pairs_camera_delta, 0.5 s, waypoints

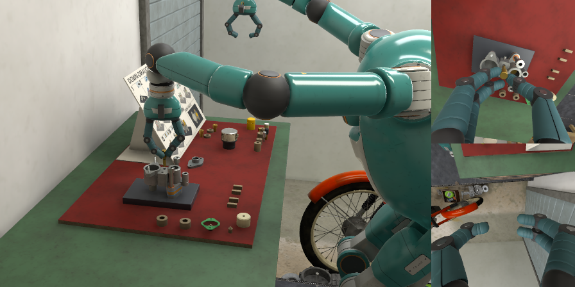R 106 -407 1779, -3 92 39, -98 -10 16, 42, tips 0 -30 129, 12 29 130, -12 29 130. L -131 19 1160, -2 92 39, 100 1 3, 3, tips 0 13 145, 12 -11 147, -12 -4 145. Base. Camera 610, 2 -92 -39

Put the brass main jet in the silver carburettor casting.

R: grip=-1 thumb thumb_x=+0 thumb_y=+0 thumb_z=+0 index index_x=+0 index_y=+0 index_z=+0 middle middle_x=+0 middle_y=+0 middle_z=+0 | L: position x=+0 y=+4 z=+2 rotation rx=+0.1 ry=+0.2 rz=+0.7 grip=-3 thumb thumb_x=+0 thumb_y=-4 thumb_z=-1 index index_x=+0 index_y=+5 index_z=-2 middle middle_x=+0 middle_y=+0 middle_z=+0
